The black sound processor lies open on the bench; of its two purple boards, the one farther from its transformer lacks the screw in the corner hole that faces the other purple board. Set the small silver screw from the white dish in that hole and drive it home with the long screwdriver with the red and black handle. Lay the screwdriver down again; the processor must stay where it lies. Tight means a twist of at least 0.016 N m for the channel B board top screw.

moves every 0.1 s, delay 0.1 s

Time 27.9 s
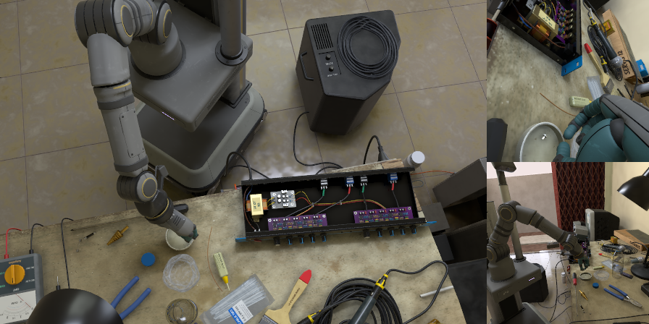C572 R463769298481598491584511448000t514530591i515549592m505537562e437677378

R501499499505523498500
R501500499505524497500
R501500499505524496500
R500501499504524495500
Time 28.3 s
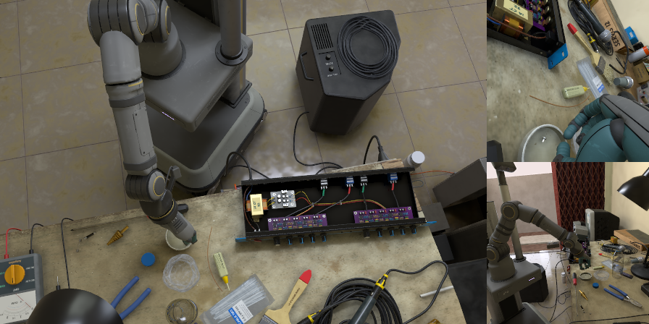C572 R463769298481598501571514430000t514530591i515549592m505537562e443677379

R500501499503523494500
R500502500503523494500
R500502500503523494500
R500502500503523494500
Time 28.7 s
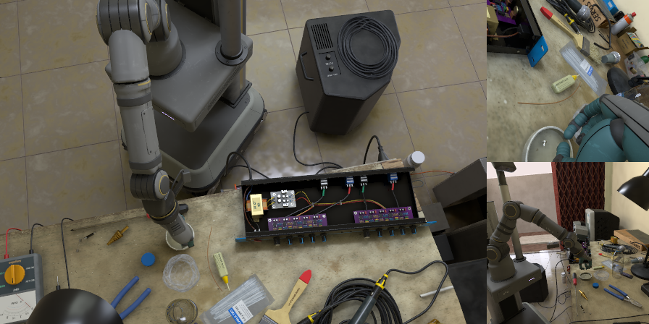C572 R464770298490599510548514413000t514530591i515549592m505537562e446677379

R500501500503523494500
R500501500503523494500
R500501500503523494500
R500502500503523494500
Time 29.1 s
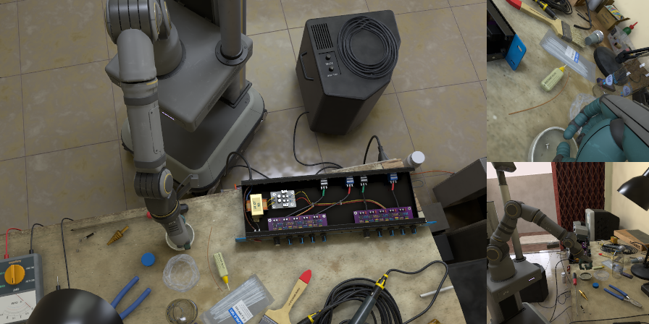C572 R465770298500599515525515404000t514530591i515549592m505537562e450677380

R499502500503523494500
R499502500503523494500
R499502500503524494500
R500502501503524494500
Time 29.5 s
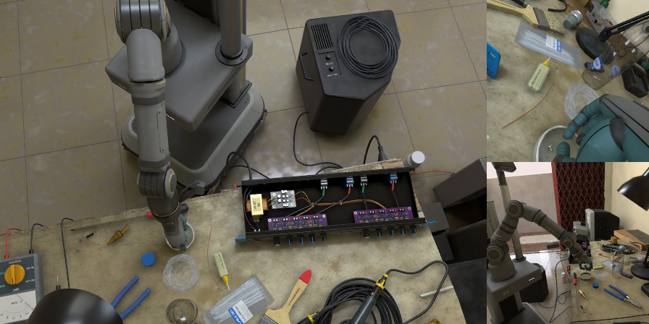C572 R465771298511598517500518402000t514530591i515549592m505537562e454677380

R500502501503523494500
R500502501503522494500
R500506500503520494500e515505500
R500509500502517495500
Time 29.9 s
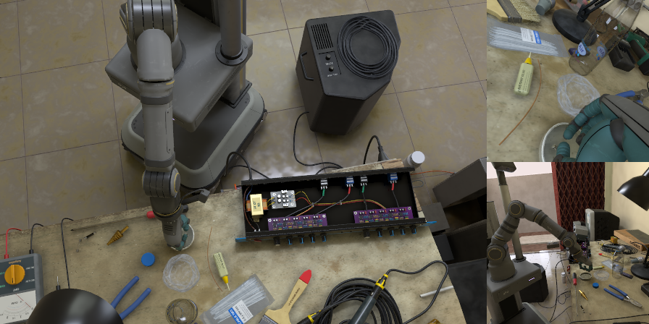C572 R466772298522596517476522405000t514530591i515549592m505537562e458678381

R500512501
R499513501
hold
hold
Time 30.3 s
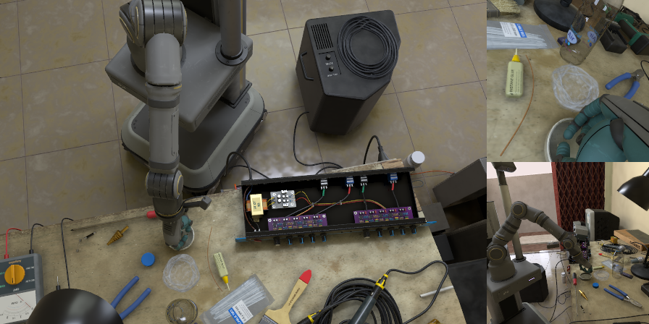C572 R466775298529595515463525410000t514530591i515549592m505537562e462680380

R499501500500500500500
hold
hold
R498501500
R497503499
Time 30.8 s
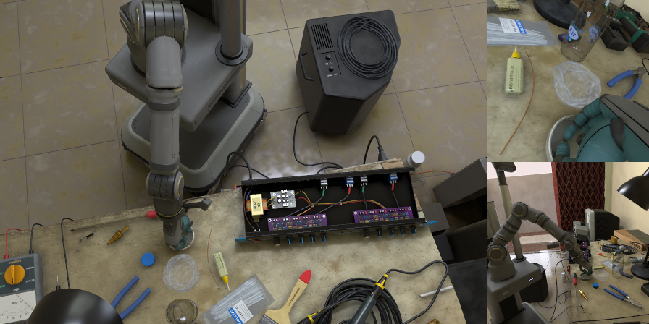C572 R466777298529595515463525411000t514530591i515549592m505537562e462680379

R497505499
R498505499
R499504500
R499503500
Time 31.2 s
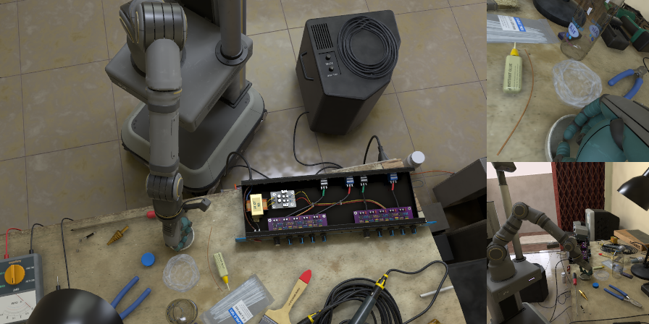C572 R466778298528595515463525411000t514530591i515549592m505537562e462681378

hold
R499501500
hold
hold
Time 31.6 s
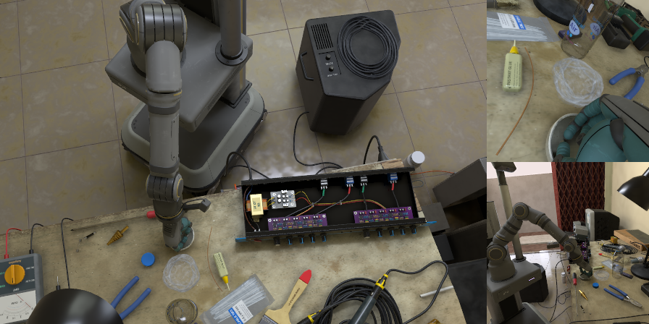C572 R466779297529595515463525411000t514530591i515549592m505537562e462681378

hold
R499500501
R500501501
hold
R500501500
R499501500
hold
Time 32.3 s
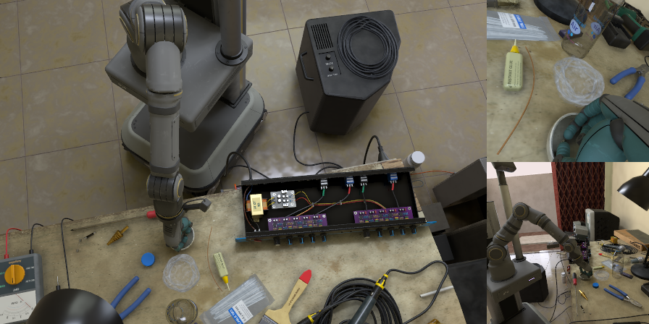C572 R466779298529595515463525411000t514530591i515549592m505537562e462681378

hold
R499501501
Ri499500500
hold
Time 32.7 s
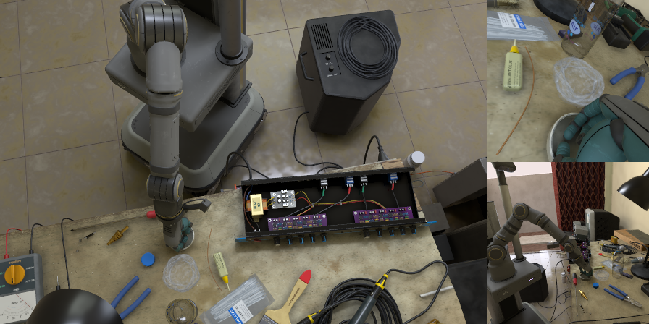C572 R466779297529595514463525410000t514530591i515549592m505537562e462681378

hold
hold
Ri500501500
hold
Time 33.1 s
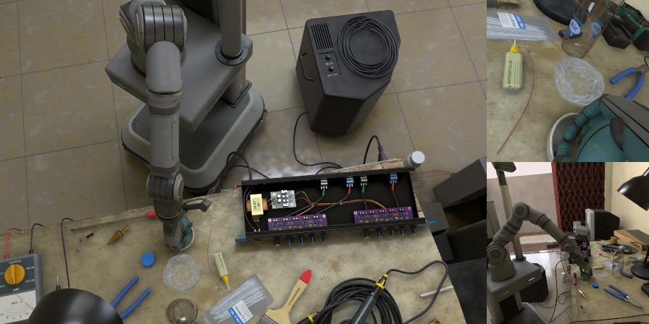C572 R466780298528595514463525410000t514530591i515548592m505537562e462681378

hold
hold
hold
hold
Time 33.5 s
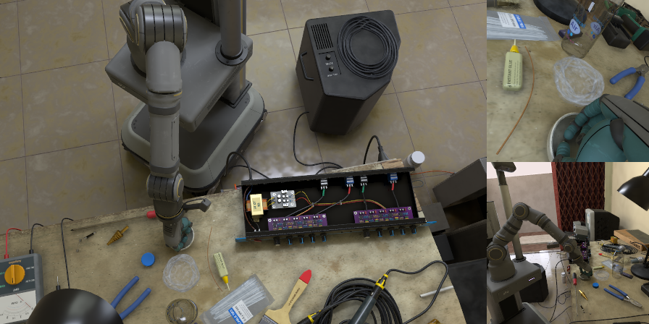C572 R466780298528595514463525410000t514530591i515548591m505537562e462681378

hold
hold
Ri499501501
hold
